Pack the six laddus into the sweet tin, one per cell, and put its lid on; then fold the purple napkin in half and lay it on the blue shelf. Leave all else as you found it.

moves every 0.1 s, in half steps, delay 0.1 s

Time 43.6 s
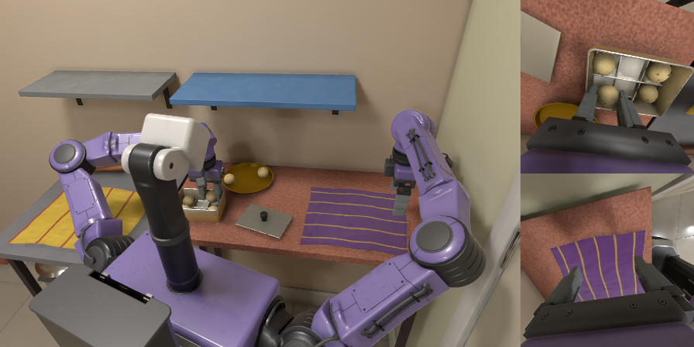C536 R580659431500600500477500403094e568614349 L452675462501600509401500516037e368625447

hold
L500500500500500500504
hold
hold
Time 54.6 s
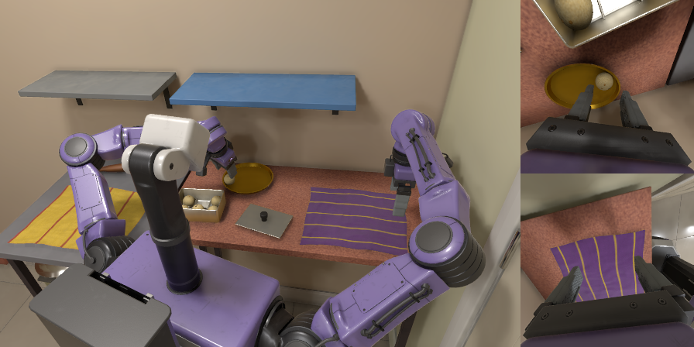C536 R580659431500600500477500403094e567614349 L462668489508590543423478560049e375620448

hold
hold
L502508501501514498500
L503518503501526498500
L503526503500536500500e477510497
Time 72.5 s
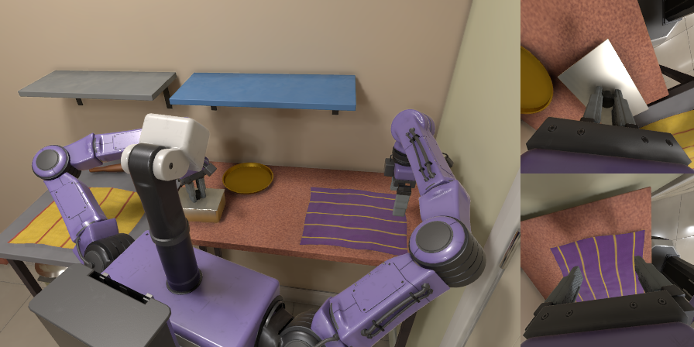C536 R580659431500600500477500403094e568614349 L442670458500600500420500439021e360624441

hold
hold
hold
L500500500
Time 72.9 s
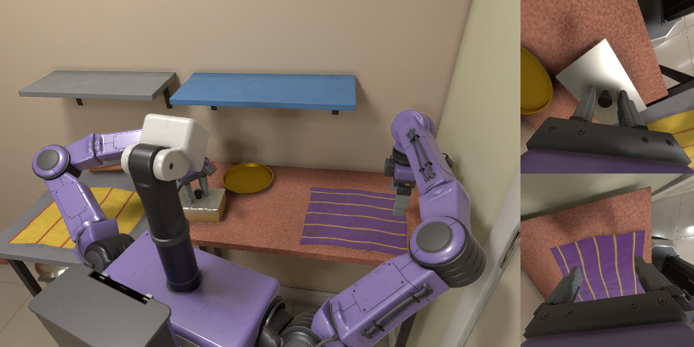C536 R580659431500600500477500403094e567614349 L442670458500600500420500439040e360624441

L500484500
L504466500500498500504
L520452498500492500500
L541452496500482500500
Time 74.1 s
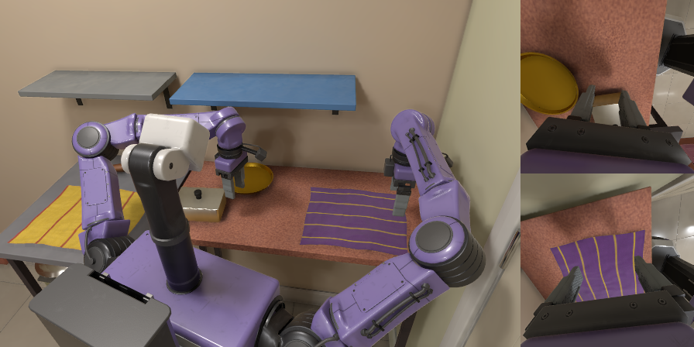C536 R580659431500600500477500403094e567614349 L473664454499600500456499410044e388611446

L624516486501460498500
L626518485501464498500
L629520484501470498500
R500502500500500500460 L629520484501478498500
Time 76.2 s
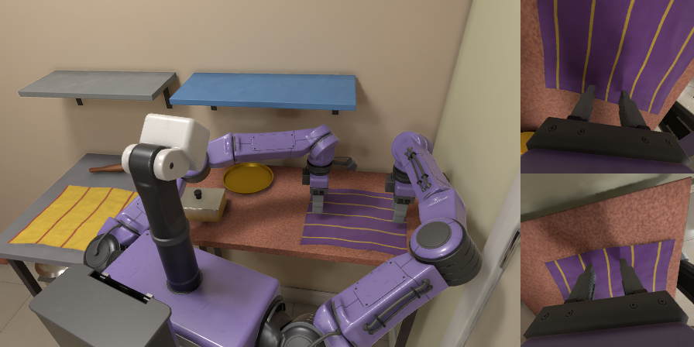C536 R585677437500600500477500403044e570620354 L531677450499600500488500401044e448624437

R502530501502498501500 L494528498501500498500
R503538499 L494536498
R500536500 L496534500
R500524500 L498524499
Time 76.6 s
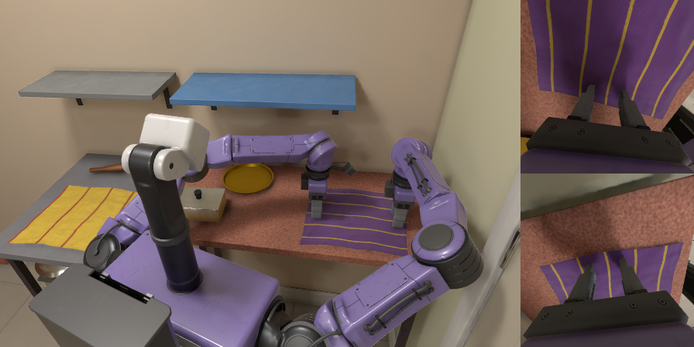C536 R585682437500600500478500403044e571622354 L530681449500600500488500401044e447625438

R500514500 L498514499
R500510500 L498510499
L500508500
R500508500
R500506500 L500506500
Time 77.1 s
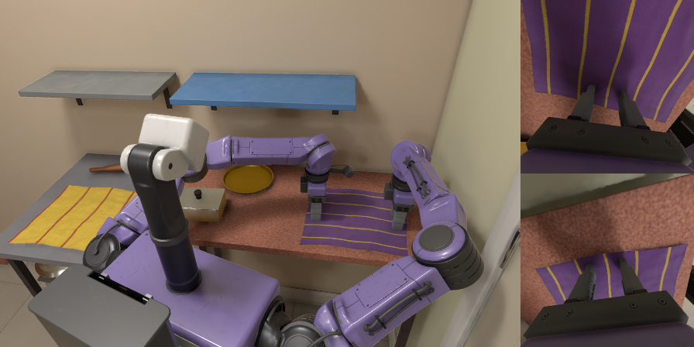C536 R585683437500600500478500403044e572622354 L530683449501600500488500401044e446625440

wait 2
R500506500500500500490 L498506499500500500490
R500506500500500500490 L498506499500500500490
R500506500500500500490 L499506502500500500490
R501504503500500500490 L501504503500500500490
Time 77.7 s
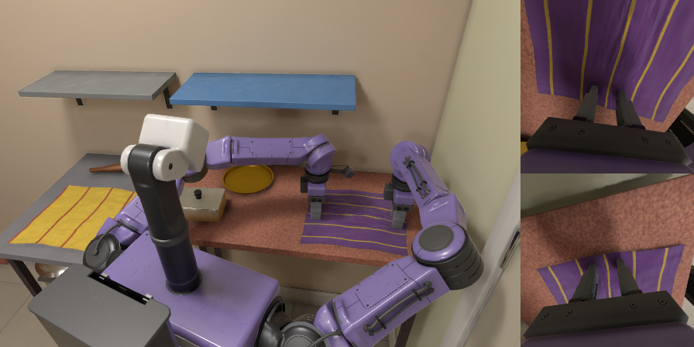C536 R585683436500600500478500403036e572622354 L530683449501600500488500401035e446625440

R501504503500500500490 L501504503500500500490
R501506503500500500490 L501506503500500500490
R501506503502500501490 L499506502500500500492
R502506501501500503492 L501506503500500500492
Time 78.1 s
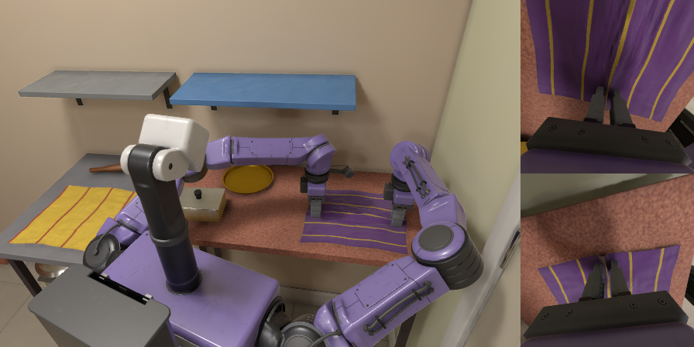C536 R585683436500600500478500402016e572622354 L530683449501600500488500401016e446625440

R502506501499500502492
R501506503500500500495 L501506503499500502495
hold
hold
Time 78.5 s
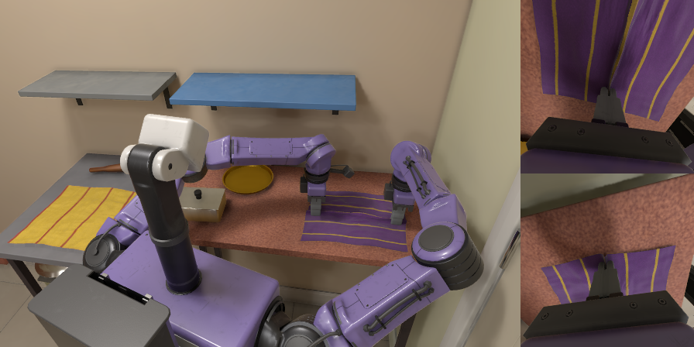C536 R585683436500600500478500402002e572622354 L530683449501600500488500401002e446625440

hold
hold
R500492496 L499492493
R499476487 L497476486
R496456479 L494456478
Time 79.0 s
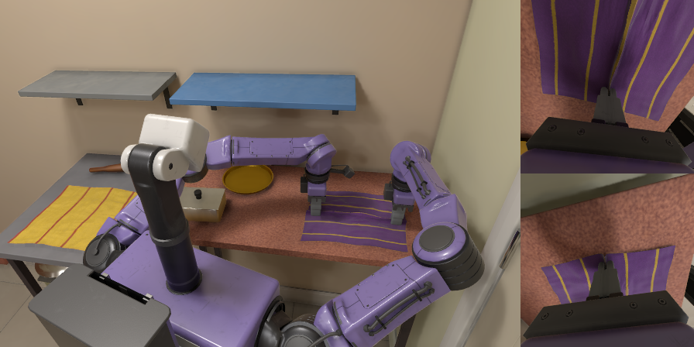C536 R585683436500600501478501402002e572622353 L530683449500600500488500401002e446625439

R491442474 L491442476503500499500
R486436481504500500500 L485436478504502500500
R481434488507498499500 L479434484507504499500
R472424494514498497500 L469424491513506499500
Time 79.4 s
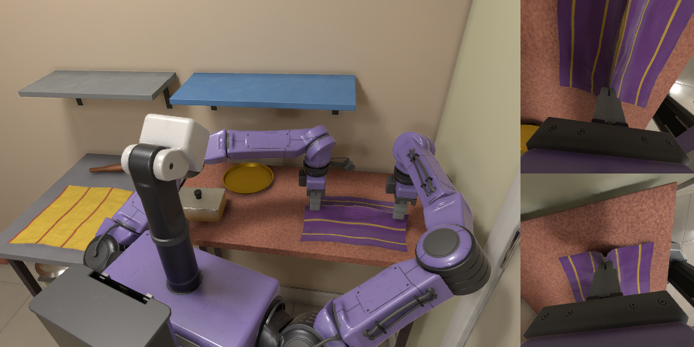C536 R583673432500600502478502402002e571619349 L528672445501600502487502401002e444620437

R463412499518498495500e491478466 L460414496519506497500
R459406504521498496500 L457408499522508499500
R461412505519498495500 L457412499520508498500
R469432506516498498500 L467430501518506499500
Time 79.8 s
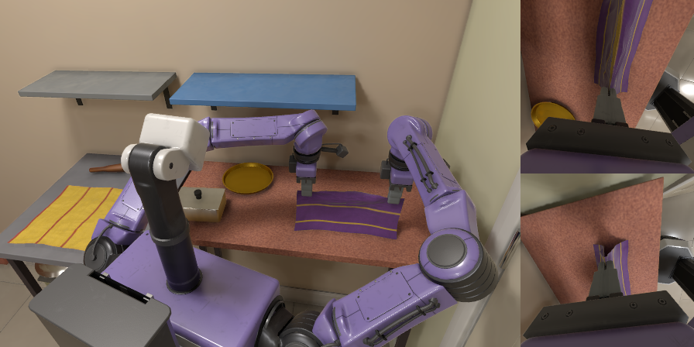C536 R578659432502599512479512403002e569615343 L522659444503599512484512402002e437611435

R479452504512498498500 L476450500512504498500
R488474503 L487474501506502501500
hold
R500498500501500498500
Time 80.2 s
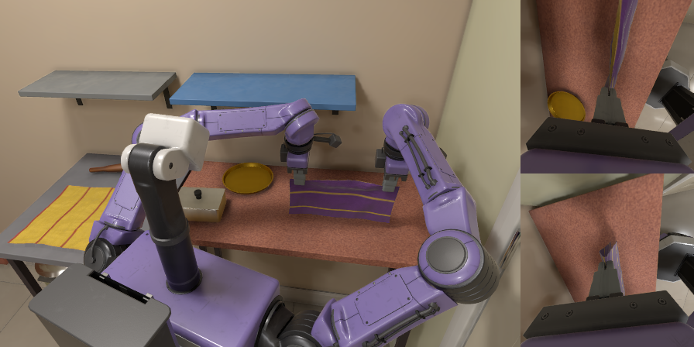C536 R573649433503598520481520404002e567612340 L517648444504598520481520404002e432605432

hold
hold
hold
hold
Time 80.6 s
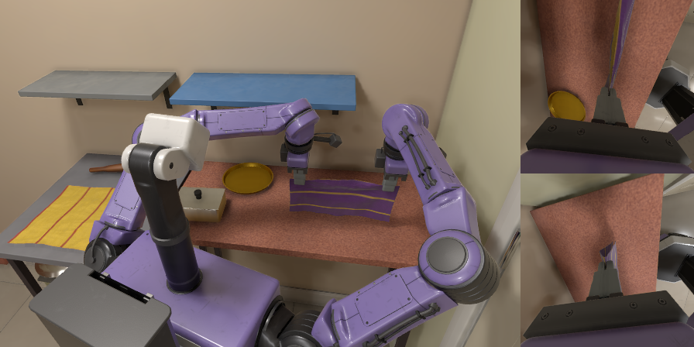C536 R573648433504598521481521404002e567612339 L517648444504598520481520404002e432605431

hold
hold
hold
hold
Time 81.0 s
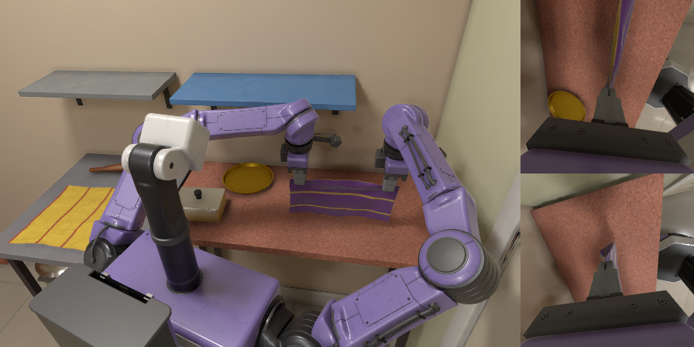C536 R573649433504598520481521404002e567612339 L517649444504598520481520404002e432605431

hold
hold
hold
hold
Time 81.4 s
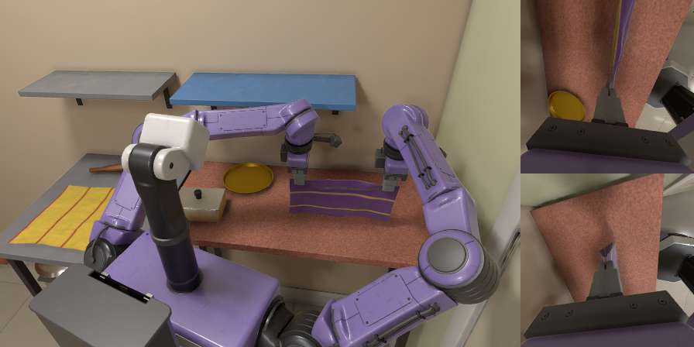C536 R573649433504598520481521404002e567612339 L517649444504598520481520404002e432605431

hold
hold
hold
hold
R500498500
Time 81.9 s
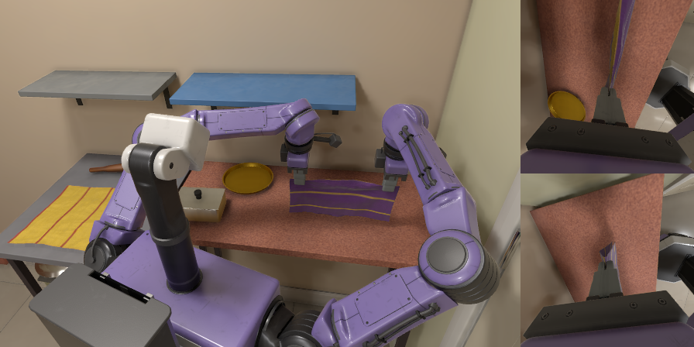C536 R573649433504598520481521404002e567612339 L517649444504598520481520404002e432605431

R500494500 L500496500
R500486500e501490503 L500488500e499486497
R500478500e502478501 L498476499e499474497
R500468500e502468501 L498466499e498464499
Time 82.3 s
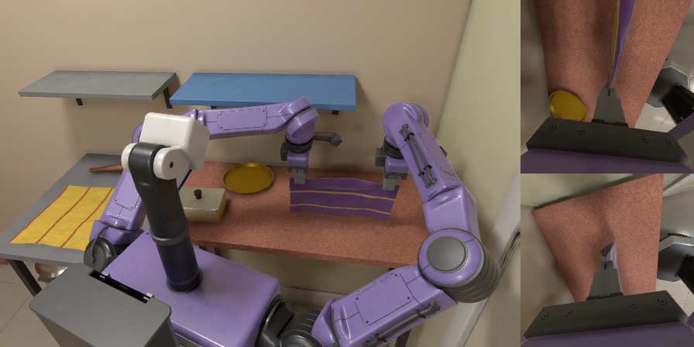C536 R573647433504598520481521404002e567611340 L517647444504598520481520404002e432604431

R500460500e500460500 L498460499e497458501
R500450500e500452500 L500452500e498452499
R500442500e497446501 L499444502e499446497
R500436500e495444502 L500436500e500446496
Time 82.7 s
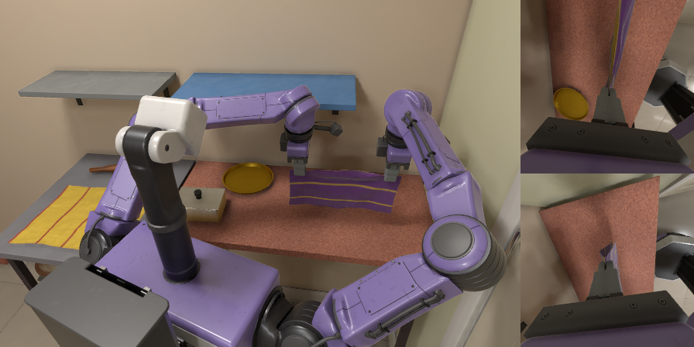C536 R573639433504598520481521404002e567605340 L517639444504598520481520404002e432597431

R500440500e497446501 L498440499e499448497
R500444500e497448501 L498444499e499448497
R500450500e500450500 L500450500e498450499
R500450500e500450500 L500450500e500450500
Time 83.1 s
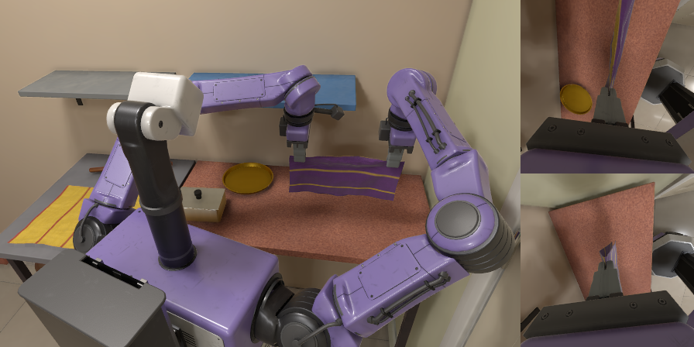C536 R573628433504598520481521404002e567595340 L517629444504598520481521404002e432587430

R500452500e501450498 L500452500e499450502
R500452500e500450500 L498452499e497448501
R500450500e500450500 L499450502e498448499
R500450500e500450500 L500450500e498450499
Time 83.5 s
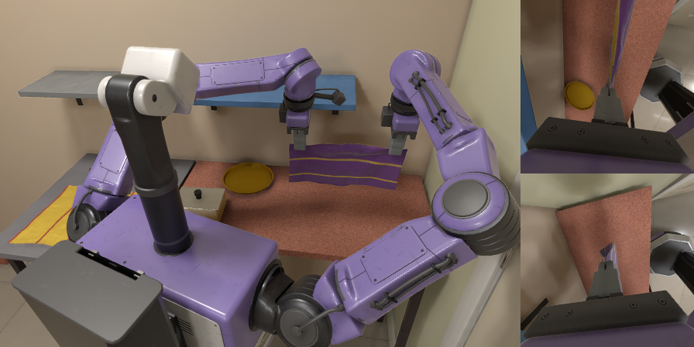C536 R573620433504598520481521404002e567585340 L517620444504598520481520404002e432578430

R500448500e500450500 L500448500e500450500
R500450500e500450500 L498450499e499450502
R500448500e500450500 L498448499e498448499
R500450500e500450500 L498450499e498450499
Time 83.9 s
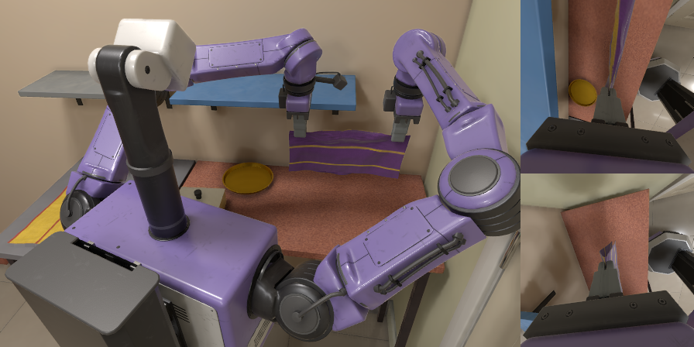C536 R573610433504598520481521404002e567576340 L517610444504598520481520404002e432569430

R500452500e500452500 L500452500e498450499
R501450498e500450500 L500450500e500450500
R501448498e500448500 L499448502e500448500
R500446500e500448500 L500446500e498448499
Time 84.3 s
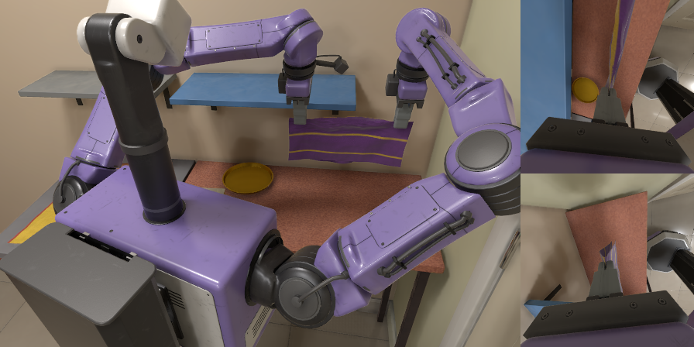C536 R573601433504598520481521404002e567567340 L517601444504598520481520404002e432560430

R500450500e500450500 L498450499e497448501
R500452500e500450500 L498452499e497450501
R500452500e500450500 L499452502e497450501
R500448500e500448500 L499448502e500450500
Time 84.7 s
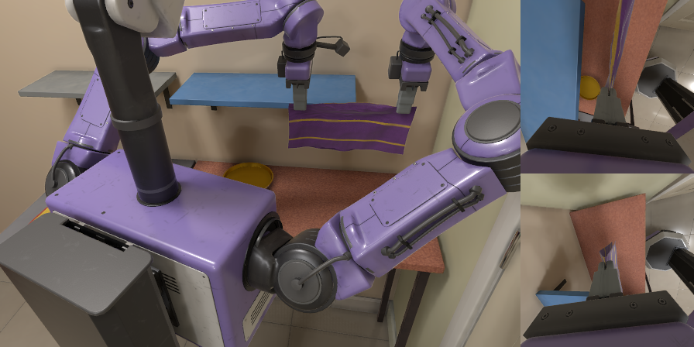C536 R573592433504598520481521404002e567558340 L517592444504598520481520404002e432550430

R500446500e500448500 L500446500e500448500
R500446500e500448500 L498448499e498448499
R500448500e500448500 L498448499e498448499
R500450500e500450500 L498450499e498448499
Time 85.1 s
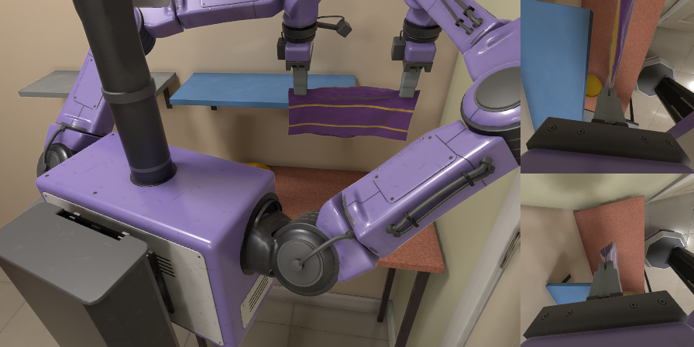C536 R573582433504598520481521404002e567548340 L517583444504598520481520404002e432541430

R500450500e500450500 L500448500e500448500
R500452500e501450498 L500452500e499450502
R500456500e503452499 L500456500e498450504
R500464500e503458497 L498466499e498456506
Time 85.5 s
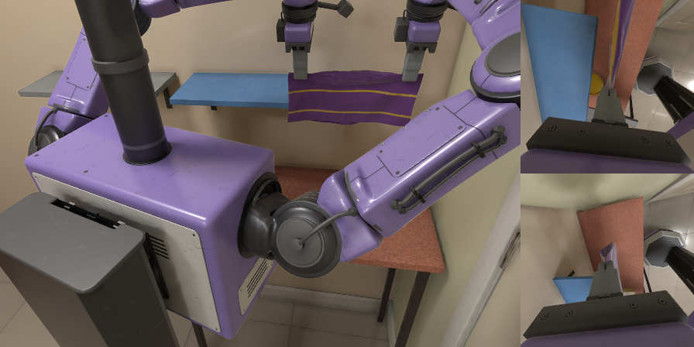C536 R573574433504598520481521404002e567539340 L517574444504598520481520404002e432532430

R500474500e503470499 L497474501e497466503
R501484498e501482498 L499484502e497482501
hold
L500496500
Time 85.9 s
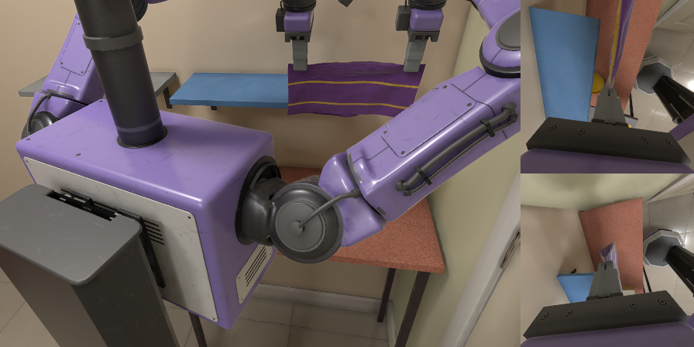C536 R573569433504598520481521404002e568533340 L517569444504598520481520404002e432525431

R500498500
hold
hold
hold
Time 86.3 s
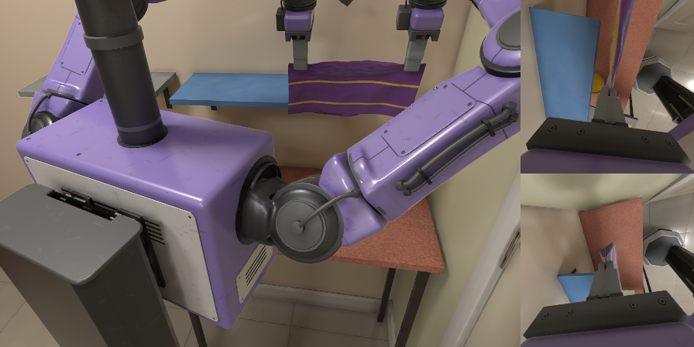C536 R573569433504598520481521404002e567533339 L517569444504598520481520404002e432525431

hold
R482494505503500499500 L482496505504500500500
R462490512507500499500 L462490512509500500500
R431482523514500497500 L431482523514500497500
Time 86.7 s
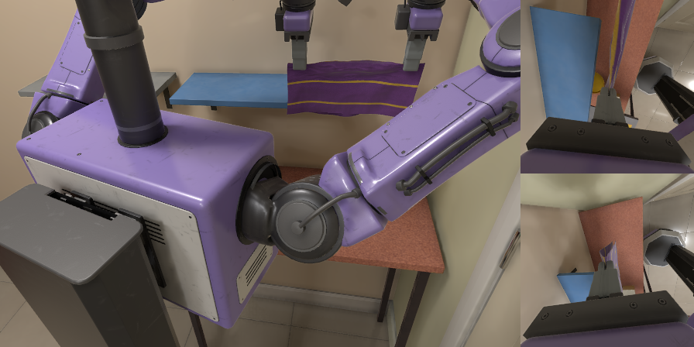C536 R573569433504598521481521404002e567533339 L517569444504598521481521404002e431525431

R409476535519500495500 L409476535519500495500
R399474557524500495500 L399476557524500495500
R406478581525500493500e474478541 L406480581524500495500
R432490606521500496500 L432488606520500498500
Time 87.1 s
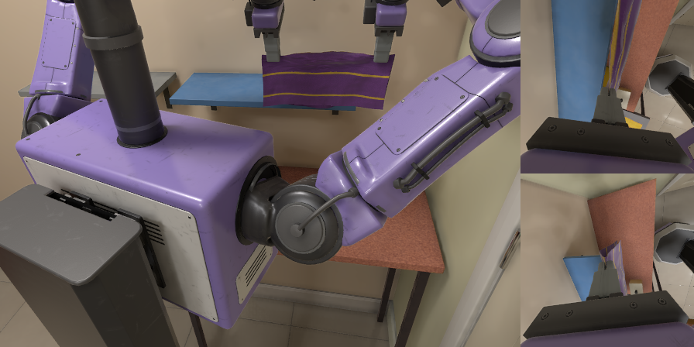C536 R556565440507594533481533408002e564529340 L500565452507594534481534408002e415521434

R459498626519500497500 L459498624516500498500
R482506636516500498500 L481504634515500500500
R491508638516500498500 L491506636513500499500
R493506637514500497500 L492506634514500497500
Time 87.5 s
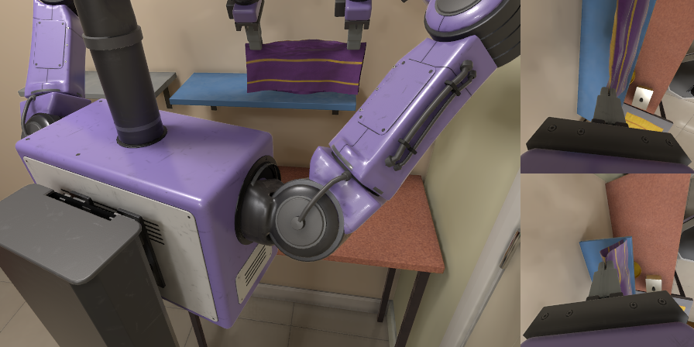C536 R549564459508591541482542411002e558526355 L493564471509590542482543411002e405522438

R492504634514500497500 L490504633514500497500
R490504633515500496500 L491506631514500497500
R491508627515500496500 L491506627512500497500
R494518604512500497500 L495516602510500498500
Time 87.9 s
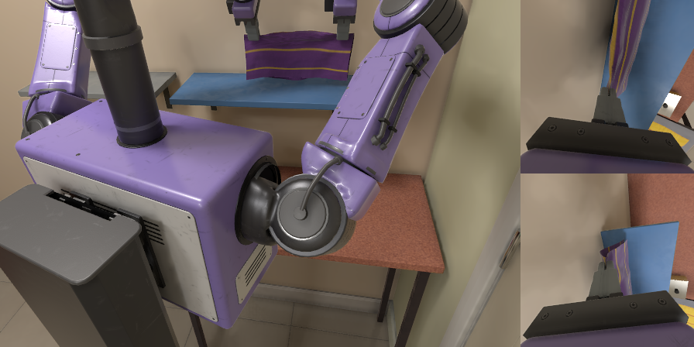C536 R547565483509587548483549414002e549531374 L491565495510587549482550415002e407527443

R497528573510500498500 L495526572508500497500
R497540527e504522517 L495540526
R496550489 L495550487504500500500
R494556458 L493554456
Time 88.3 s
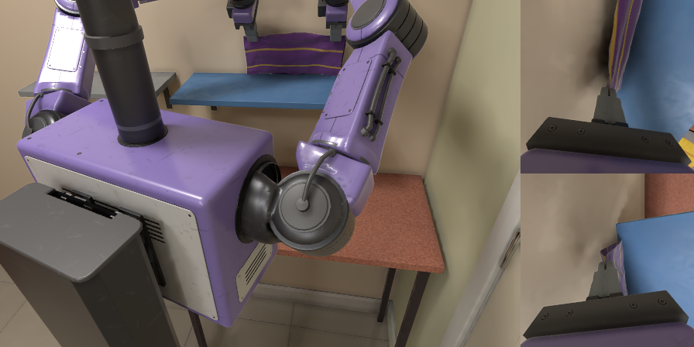C536 R546571498511584553484554417002e543537386 L490571510511584553483554418002e407532447

R491556440502500501500 L489556439
R488558432502500501500 L488556432
R484558430 L486558433501500498500
R486558433500500500500 L486558433
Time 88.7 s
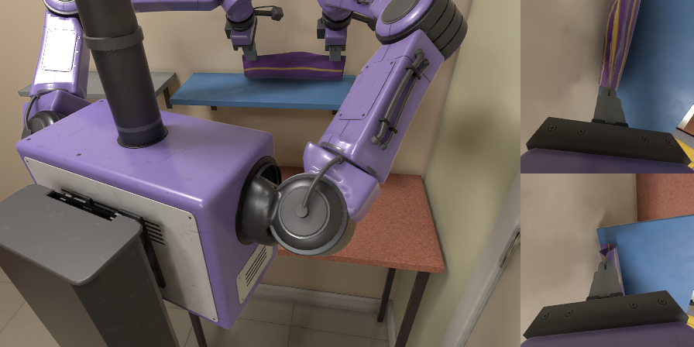C536 R544582488511583555484556419002e551534377 L488582499511583554483555418002e402532448

R487554435 L486556437502498501500
R489546441500500500500 L487546440
R489538445e519492462 L488536447
R490528452 L490526452
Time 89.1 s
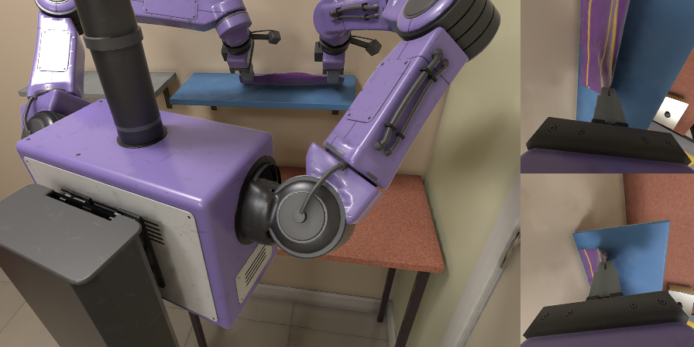C536 R541591477511583555484556419002e555530367 L486591488510583555484556419002e398532447

R491522461 L493520462
R495512476 L495514476
hold
L499502497
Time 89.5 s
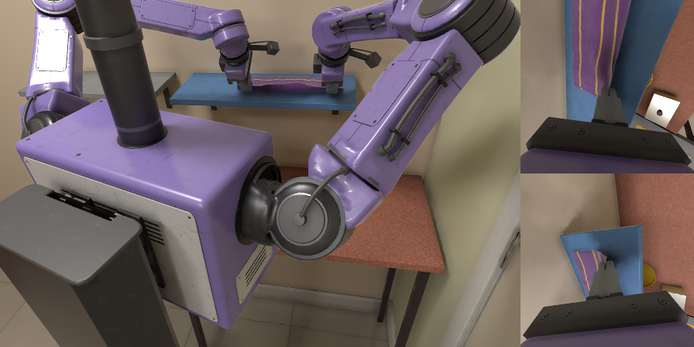C536 R540595470511583555484556419002e557529362 L484595481510583555484556419002e397531447

hold
hold
L500498500501500498500
R501498498500500500520 L500498500501500498520
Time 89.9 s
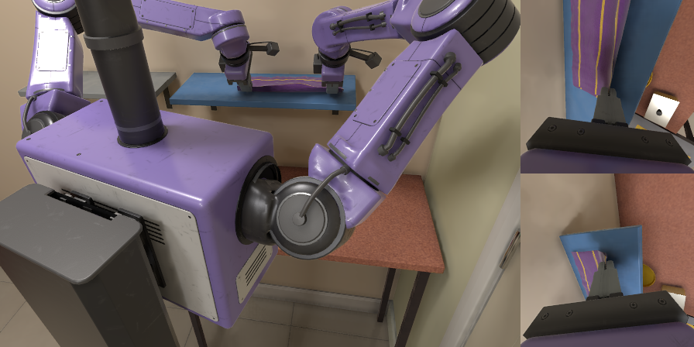C536 R540595470511583555484556419002e557529362 L484595481510583555484556419002e397531447

L500498500
R501494498 L499494497
R497486488 L497484486
R494472473 L494472473
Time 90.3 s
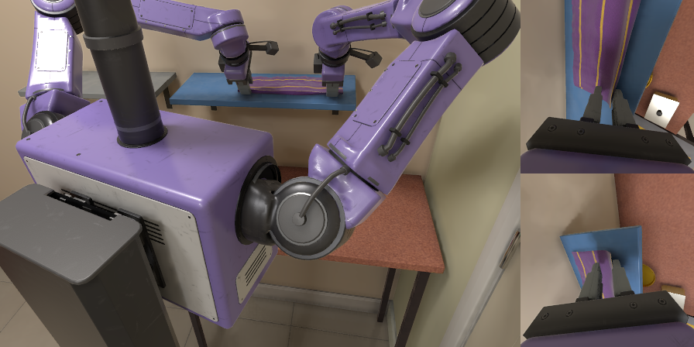C536 R540595470511583555484556419022e557529362 L484594481511583555484556419022e396531447

R491458455 L490460457
R490450443500500500540 L487450444500500500540
R487448434500500500540 L486448433500500500540
R486452431500500500528 L486450431500500500538
